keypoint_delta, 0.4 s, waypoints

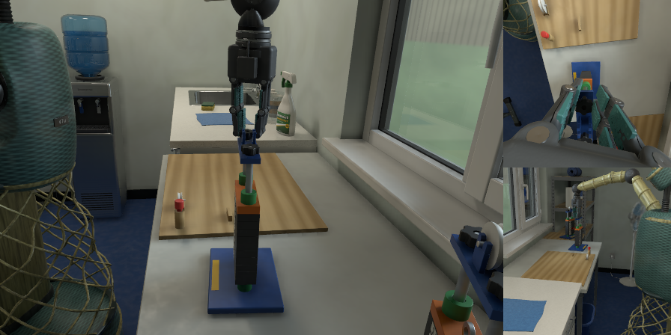R 4 178 711, 0 100 0, 97 0 -23, 27. Base. Camera 494, 1 35 94, 100 -4 0

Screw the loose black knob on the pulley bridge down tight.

R503499501489501512512501483
